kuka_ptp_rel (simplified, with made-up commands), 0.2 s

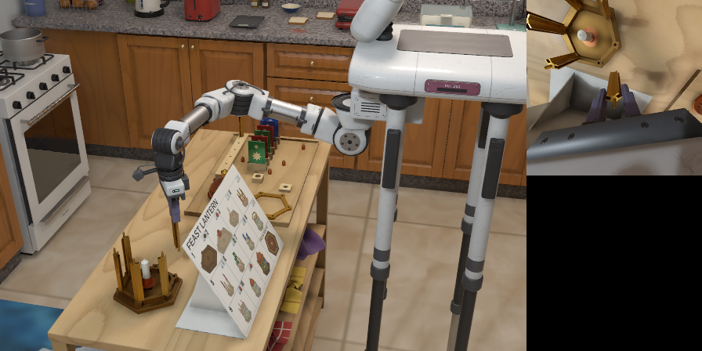R joints 0 106 -91 82 -73 91 48, 671 384 203, -1 0 -100, 55 -83 0, 26. Torso joints 669. Base. Camera 51 1801 1181, 22 -84 -49, -97 -24 -2

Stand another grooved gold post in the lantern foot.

PTP_REL {A1 -5.72, A2 -2.00, A3 -2.01, A4 -5.02, A5 -1.79, A6 -1.28, A7 -1.32}
GRIP(0.7)
